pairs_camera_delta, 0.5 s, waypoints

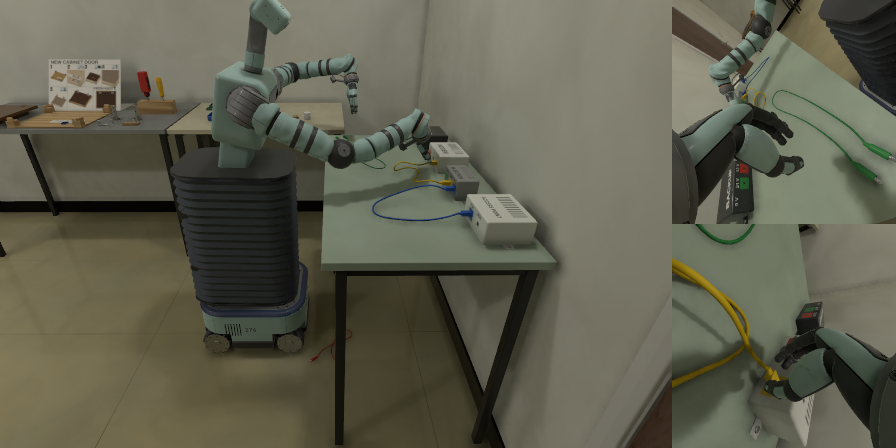R 343 -244 1417, 50 75 44, -1 -50 87, 26, tips 13 20 104, 20 59 105, 5 59 105. L 76 -507 1699, 10 86 51, -16 -49 86, 26, tips 13 -20 105, 20 -59 105, 6 -59 105. Base. Camera 1343, 0 -87 -50

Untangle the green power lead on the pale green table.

R: position x=-35 y=-64 z=-37 grip=+1 thumb thumb_x=+0 thumb_y=+0 thumb_z=+0 index index_x=+0 index_y=+0 index_z=+0 middle middle_x=+0 middle_y=+0 middle_z=+0 | L: position x=+0 y=+0 z=-1 thumb thumb_x=+0 thumb_y=+1 thumb_z=-1 index index_x=+0 index_y=+0 index_z=+0 middle middle_x=+0 middle_y=+0 middle_z=+0 | base forward=-1 left=+2 turn_left=+0.0
